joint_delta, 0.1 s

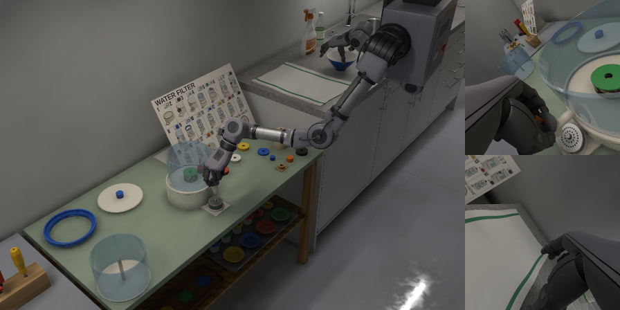R joints -5 15 133 0 -80 0, 444 -351 316, 19 -25 -95, 98 7 18, 96, tips 15 -12 123, 26 105 124, 5 106 125, -16 106 122, -40 102 103. L joints 17 22 67 -14 -73 74, 502 556 139, 0 0 -100, -25 -97 0, 28, tips 15 -26 124, 22 -69 125, 5 -69 125, -11 -40 60, -27 -38 55. Torso joints 561. Base. Camera -386 1679 1245, 48 -67 -57, -82 -56 -3

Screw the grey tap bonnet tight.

R499500500499501500500 L447534563580579353485t501487496i499508498m500506497r500499498l500499498
